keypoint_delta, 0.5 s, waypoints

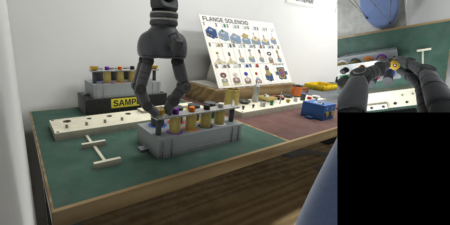R -13 148 548, -1 100 0, -94 -1 -33, 15, tips 0 -19 176, 15 18 178, -15 18 178. Base. Camera 268, 1 28 96, 100 -4 0

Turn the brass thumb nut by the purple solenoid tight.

R499498498487500481513500519t500511496i500493497m500493497 B501500500
